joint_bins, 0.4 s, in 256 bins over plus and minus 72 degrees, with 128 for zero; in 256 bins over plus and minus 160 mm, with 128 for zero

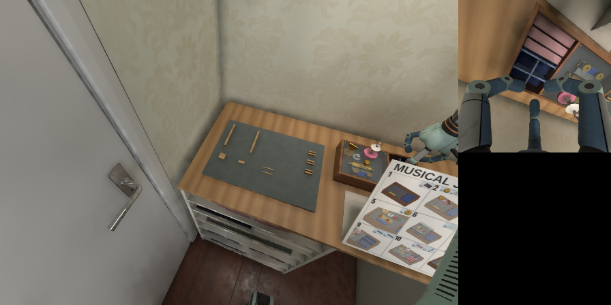R joints 18 53 52 5 68 -109, 624 -200 111, 1 4 -100, 1 100 4, 33, tips 0 -25 132, 21 12 133, -21 12 133. Torso joints 279. Base. Camera 40 236 699, 54 20 -82, 36 -93 0

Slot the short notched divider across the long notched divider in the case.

127 123 130 126 130 129 84 128 124 128 131 130 128 124 130 128 128 128 128 128
